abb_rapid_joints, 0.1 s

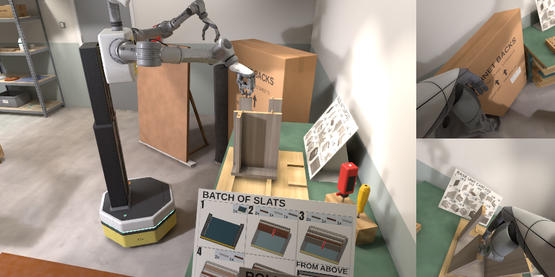R joints 56 90 -62 106 56 -68 80, 643 -567 1063, 4 -2 -100, 77 -64 4, 5, tips 16 35 134, 17 65 135, 7 47 81, -11 43 71. L joints 67 65 -35 108 78 -96 43, 648 297 1186, -17 0 -99, -97 16 17, 67, tips 12 -9 134, 25 -93 135, 7 -93 136, -12 -93 132. Torso joints 860. Base. Camera 208 -1856 1509, 16 88 -45, 98 -20 -3
T_ROB_R: MoveAbsJ [56.1,90.2,-61.5,105.7,55.6,-68.5,80.0], vmax, fine, tool0;
T_ROB_R: g_MoveTo 5.1;
T_ROB_R: Set_thumb [15.9,34.5,134.1];
T_ROB_R: Set_index [16.9,65.0,134.6];
T_ROB_R: Set_middle [7.2,46.7,80.6];
T_ROB_R: Set_ring [-11.1,43.3,71.0];
T_ROB_L: MoveAbsJ [67.0,65.0,-34.6,108.2,78.1,-95.9,43.3], vmax, fine, tool0;
T_ROB_L: g_MoveTo 67.5;
T_ROB_L: Set_thumb [11.8,-9.2,133.8];
T_ROB_L: Set_index [25.0,-92.9,135.4];
T_ROB_L: Set_middle [6.7,-92.8,135.5];
T_ROB_L: Set_ring [-11.6,-93.3,131.6];
Set_torso [859.6];
Set_base [0.0,0.0,0.0];

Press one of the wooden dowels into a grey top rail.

T_ROB_R: MoveAbsJ [55.4,89.2,-62.2,104.7,56.9,-68.1,79.1], vmax, fine, tool0;
T_ROB_R: g_MoveTo 7.2;
T_ROB_R: Set_thumb [15.7,33.7,134.7];
T_ROB_R: Set_index [15.9,68.8,136.6];
T_ROB_R: Set_middle [7.1,47.2,80.0];
T_ROB_R: Set_ring [-11.1,43.3,71.1];
T_ROB_L: MoveAbsJ [67.5,64.6,-34.9,107.7,78.0,-96.1,43.2], vmax, fine, tool0;
T_ROB_L: Set_thumb [12.1,-8.4,134.2];
T_ROB_L: Set_index [25.7,-92.2,135.4];
T_ROB_L: Set_middle [6.7,-92.7,135.5];
T_ROB_L: Set_ring [-11.5,-93.4,131.6];
Set_torso [858.2];
Set_base [0.0,0.1,0.0];
